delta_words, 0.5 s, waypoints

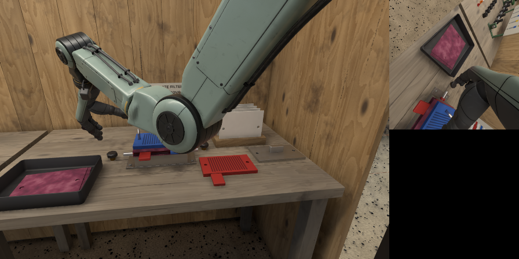R -265 251 650, 51 73 45, -85 49 17, 115, tips 19 -17 145, 27 126 149, 5 131 147, -17 131 143. Base. Camera 1261, 0 37 93, 100 0 0

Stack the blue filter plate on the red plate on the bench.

R right 53 down 1 away 46 tipnear 1 cw 32 tipleft 18t500499499i500505498m500500500r500500500 B500500500
